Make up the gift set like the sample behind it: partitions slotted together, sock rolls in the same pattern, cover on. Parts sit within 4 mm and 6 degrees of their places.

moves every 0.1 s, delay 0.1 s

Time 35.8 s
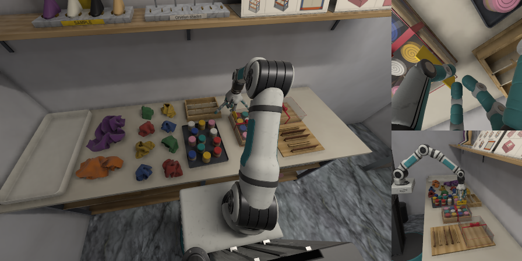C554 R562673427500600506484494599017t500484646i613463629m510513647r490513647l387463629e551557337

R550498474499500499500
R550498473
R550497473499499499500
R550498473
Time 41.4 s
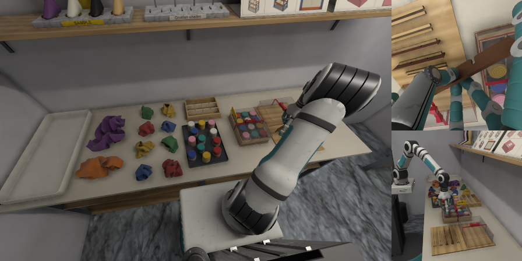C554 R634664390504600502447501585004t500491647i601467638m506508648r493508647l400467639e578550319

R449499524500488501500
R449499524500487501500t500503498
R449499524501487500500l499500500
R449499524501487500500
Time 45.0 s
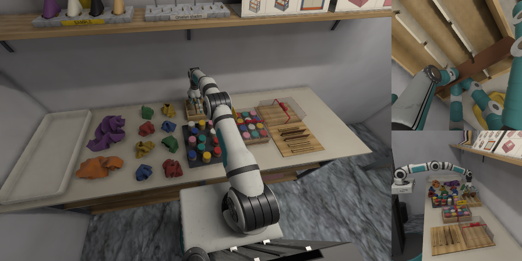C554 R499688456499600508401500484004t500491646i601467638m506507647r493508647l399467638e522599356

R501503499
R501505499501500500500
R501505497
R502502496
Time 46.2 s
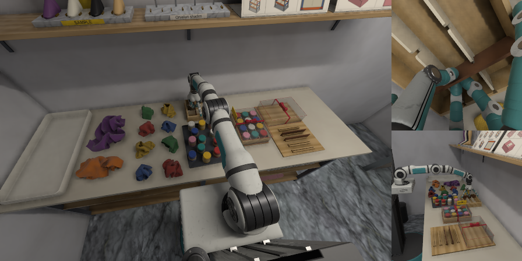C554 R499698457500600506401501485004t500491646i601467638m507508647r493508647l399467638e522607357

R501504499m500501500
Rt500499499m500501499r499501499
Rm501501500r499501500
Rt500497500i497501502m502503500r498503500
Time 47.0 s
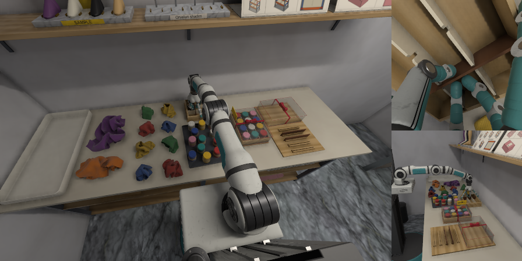C554 R499700457500600506401501485015t500484646i606466635m510513647r490512647l394466635e522610357

R501476498l495498496
R501460499i504499497l497499497
R502451498
R511452495500502500500
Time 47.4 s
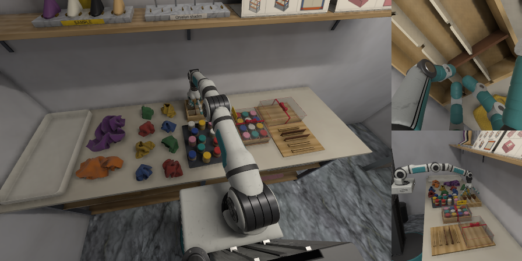C554 R499688456500600506401501485016t500484646i613464629m510513647r490513647l388464630e522603356

R525461489500506500500
R540475483499510500500i501499499
R549487480499512500500
R553496479500513500500
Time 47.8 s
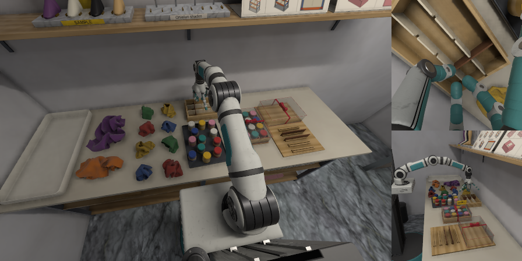C554 R510674452501600506400501496016t500484646i612464630m510513647r490513647l388464629e527584352

R554498479500513500500
R554498478499513501500
R554498478499513501500
R553498479500514500500
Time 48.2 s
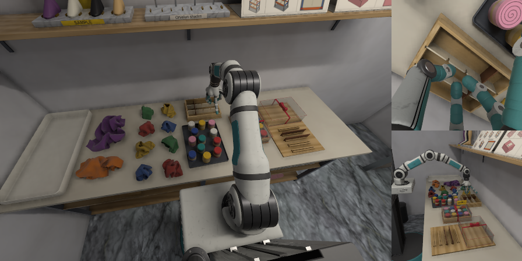C554 R533674443500600505401500515016t500484646i613463629m510513647r490513647l388464629e537570347

R553497479500514500500
R553497479499513500500
R554498478499513500500
R553499478499513499500
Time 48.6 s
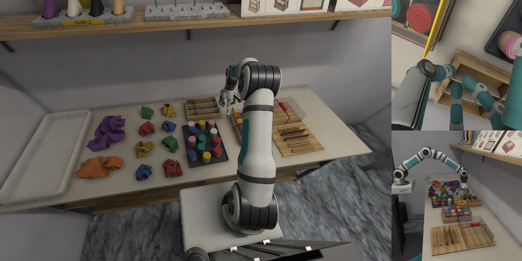C554 R555673435501600505406499534016t500484646i613463629m510513647r490513647l388464629e547563342

R553498479500513499500
R553497479500513500500
R553497478500514500500
R553498478499514500500
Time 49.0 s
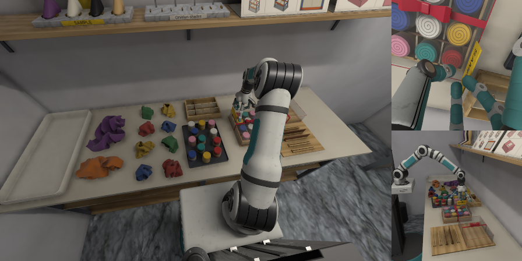C554 R578673426502600504415499552016t500484646i613463629m510513647r490513647l388464629e556559338

R553498479499513500500
R553498479500513500500
R553498478500513499500
R552498478500513499500
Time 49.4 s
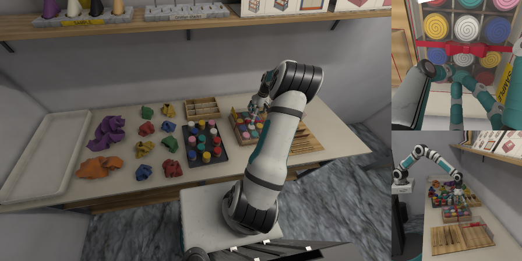C554 R601672417502600504427499568016t500484646i613463629m510513647r490513647l388464629e566557334

R552498479500513499500
R553498479500514500500
R553498478500514500500
R552497478500513499500
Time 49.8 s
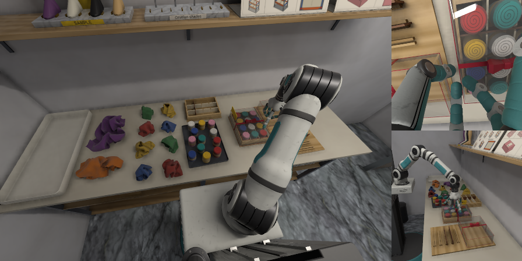C554 R623672408503600503442499581016t500484646i613463629m510513647r490513647l388464629e575558330

R552497478500513499500
R552497479500513499500
R552498479500513500500
R552499479500513500500
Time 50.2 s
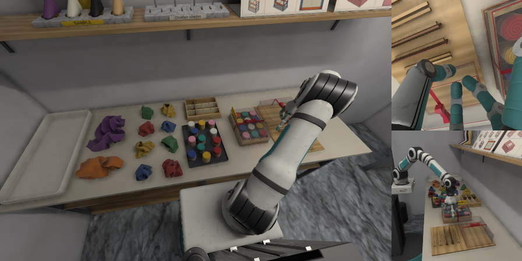C554 R646671400504600502459500591016t500484646i613463629m510513647r490513647l388464629e585562327

R552499478500514499500
R548507480500513499500
R542521482500511499500
R529534487500507499500
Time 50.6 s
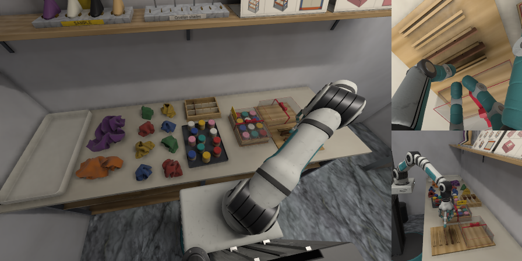C554 R667674392504600501477500597016t500484646i613463629m510513647r490513647l388464629e595570325

R514540493501504499500
R503538498
R499532499
R499521499
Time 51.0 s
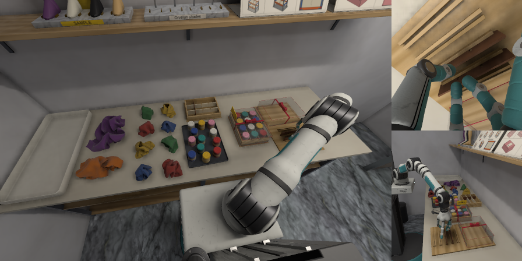C554 R673690389505600501482499598016t500484646i613463629m510513647r490513647l388464629e602581326

hold
hold
R499498499
hold
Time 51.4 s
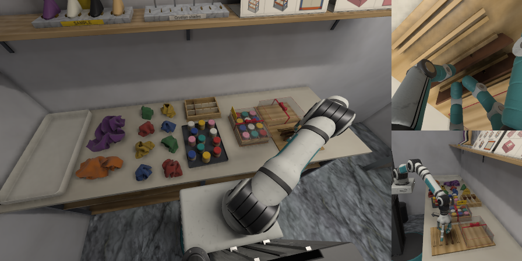C554 R673694389505600502482499598016t500484646i613463629m510513647r490513647l388464629e603584327

hold
hold
R498498499
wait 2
R499499499
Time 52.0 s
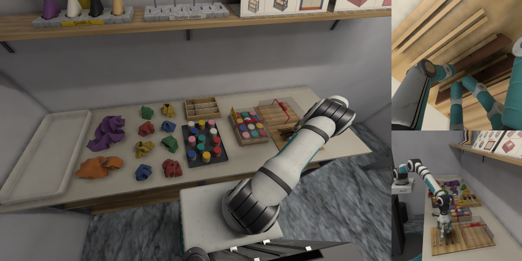C554 R673694389505600502482499598016t500484646i613463629m510513647r490513647l388464629e603584327

hold
R499500499
R499506499
R499512499t500501501m499498500r502498500
R499515499t500504501m497496500r504496500
R499513499m497496500r504496500
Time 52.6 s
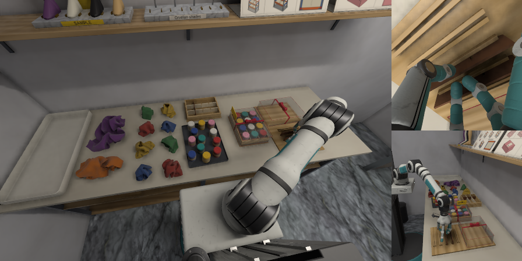C554 R673697389505600502482499598016t500484646i613463629m509513647r490513647l388464629e603586328

R499507499t500506500m497496500r504495500
Rt500506499m497495499r504495499
Rt500506499m496495499r505493501
Rt500501500m495494502r503496501
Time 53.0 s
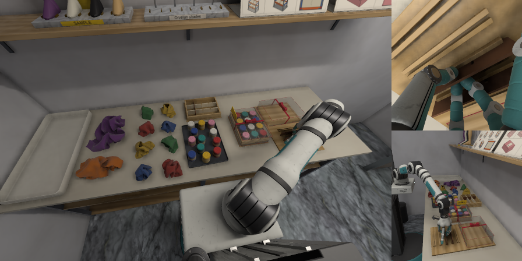C554 R673701389505600502482499598005t500490647i613463629m507509647r494508648l388464629e604588328

Rt500505497i499500501m496496497r504495495l500500501
R499499499499500500500t500510494i496501503m494493492r507491491l503501503
R499496499t500511493i493503506m494493491l506502505
R500483499t500508495m495495494r506493494l506502505
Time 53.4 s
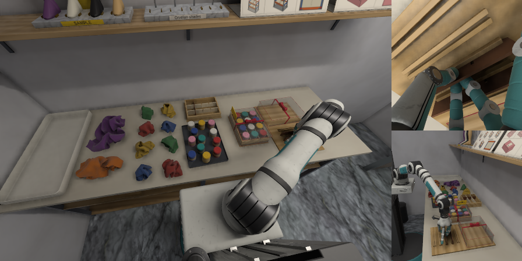C554 R673701389505600501482500598003t500491647i611463631m507507649r494507649l388464630e604588328

R500468499t500505497i494502505m496496497r504494496l506502505
R499455499i494502505m496496497l506502505
R499449498t500504498i494502504m497497498r504494496l506502504
R499445499t500503498i495502503m496496497r503495496l506502504
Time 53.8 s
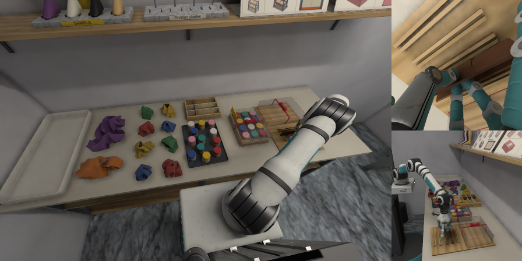C554 R673689389505600501482500598003t500492646i604466637m507508647r494508648l396466636e602581327

R496448500500499500500i497501502l506502504
R484456506500496500500i498501501r503495497l503501502
R471468511500492500500i499500500l501500500
R458482517500488501500i500500499r503496498l499499499
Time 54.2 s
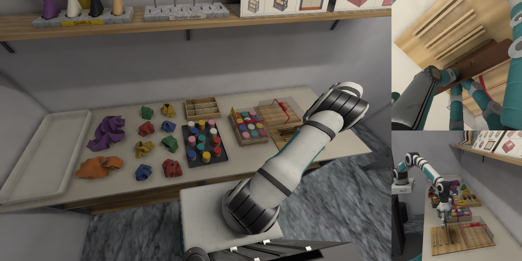C554 R670669390505600501480500598003t500492646i599468640m507508647r494508648l402468641e597570324

R451494520500486501500i502499499m497497498l498499499
R448499522499486501500l498499499
R447499522499486500500i502499499l498500499
R447499522500486500500
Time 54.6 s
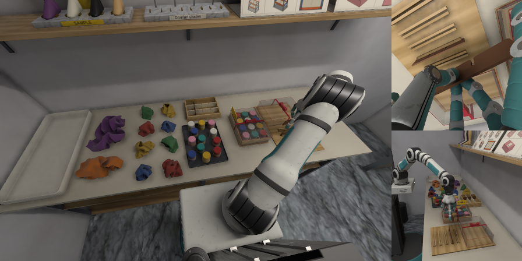C554 R651664399504600502461500592004t500492646i600468639m507508647r494508648l400467639e587562326

R447499521500485501500l499500499
R448499521500485501500
R448499522500486501500
R448499522500486500500
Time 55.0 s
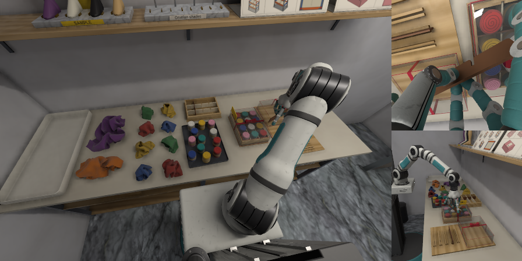C554 R629664408504600502442501582004t500492646i601467639m507508647r494508648l400468639e578558329

R448499521500486500500
R448499521501485501500
R448499522501486501500
R448499522500486501500
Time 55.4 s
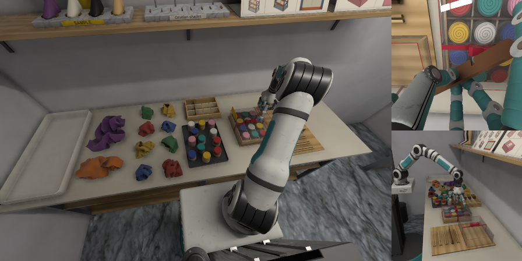C554 R607664418503600503426500568004t500492646i601467639m507508647r494508648l399467638e568557332

R448499522500485500500
R448499521500485500500
R448499521501486501500
R449499521501486501500
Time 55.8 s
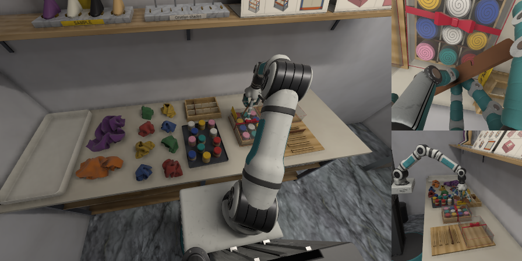C554 R585664428502600503414501550004t500492646i601467639m507508647r494508648l399467638e559558336

R449499522501486500500
R448500522500486500500
R449499522500485500500
R449499521500485501500
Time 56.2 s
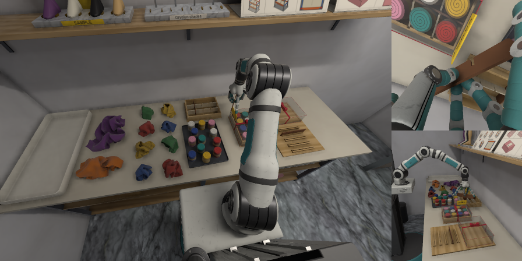C554 R562665437502600504405500531004t500492646i601467639m507508647r494508648l399467638e551562341

R449499521501486501500
R449499522501486500500
R449500522501486500500
R448500522501486501500
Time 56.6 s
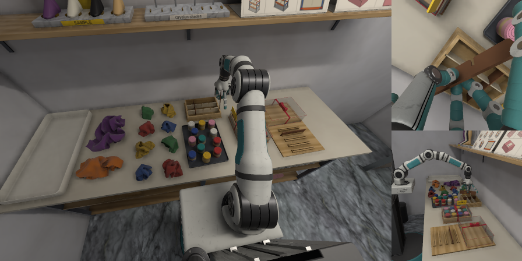C554 R541665447501600504401500510004t500492646i601467639m507508647r494508648l399467638e541570347

R450503521501486501500
R455514519501487500500
R463527515501489500500
R478537509
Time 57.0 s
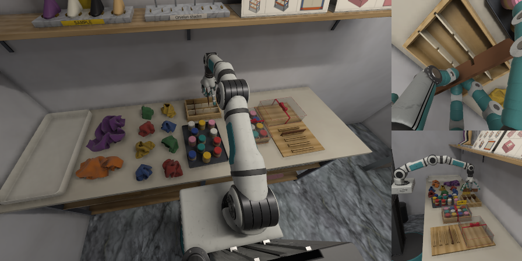C554 R519667456500600505401500490004t500492646i601467639m507508647r494508648l399467638e532585354

R492540503501497501500
R500535500
R502527499
R502514499
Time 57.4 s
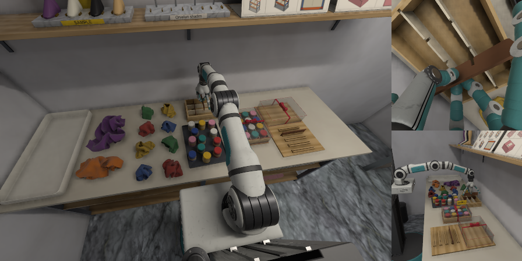C554 R513683459499600505401500483004t500492646i601467639m507508647r494508648l399467638e529598357

R501504498
hold
hold
hold
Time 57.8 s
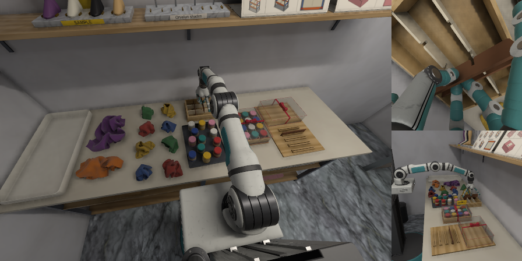C554 R513687459499600505401500483004t500492646i601467639m507508647r494508648l399467638e529599357

hold
R502499499
R503499498
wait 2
R501499499
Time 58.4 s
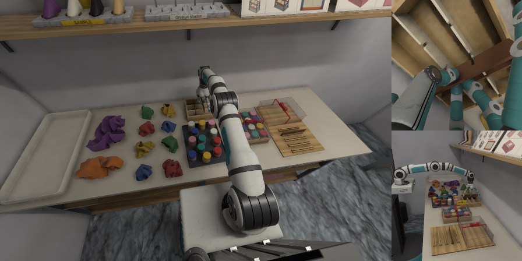C554 R514687458499600505401500483004t500492646i601467639m507508647r494508648l399467638e529599357

R501502499498499501500
R501505499496498502500
R502507499
R502506499499500501500
